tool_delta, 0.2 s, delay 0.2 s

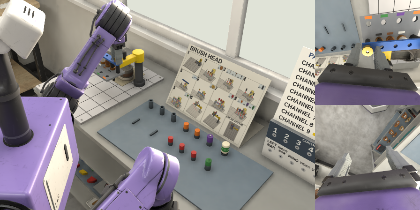R -4 668 402, 0 100 0, 3 0 100, 94. L -171 742 1284, 0 100 0, -45 0 89, 38. Base. Camera 1001, 0 61 79, 100 0 0

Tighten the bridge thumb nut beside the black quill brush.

R500500500 L500500500500499376500 B500500500
